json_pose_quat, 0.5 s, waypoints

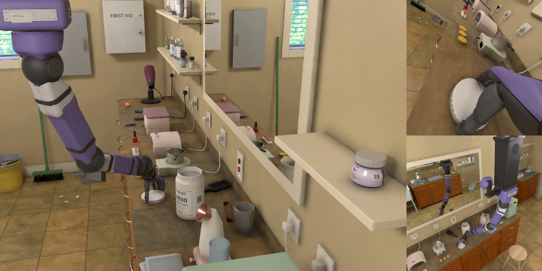R 427 -335 14, -1 1 -100, 88 -47 -2, 93, tips 16 -12 121, 22 103 119, 3 104 122, -13 101 120, -28 93 103. Base. Camera -1255 -186 925, 91 -21 -35, -23 -97 0
{"arm": {"position": [0.427, -0.335, 0.014], "rotation": [0.006, -0.857, -0.516, 0.005], "gripper": 0.093, "thumb": [0.016, -0.012, 0.121], "index": [0.022, 0.103, 0.119], "middle": [0.003, 0.104, 0.122], "ring": [-0.013, 0.101, 0.120], "little": [-0.028, 0.093, 0.103]}, "base": [0.000, 0.000, 0.000]}

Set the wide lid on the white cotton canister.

{"arm": {"position": [0.427, -0.335, 0.037], "rotation": [0.007, -0.857, -0.516, 0.007], "gripper": 0.086, "thumb": [0.012, -0.002, 0.122], "index": [0.021, 0.092, 0.122], "middle": [0.005, 0.097, 0.123], "ring": [-0.012, 0.098, 0.120]}}
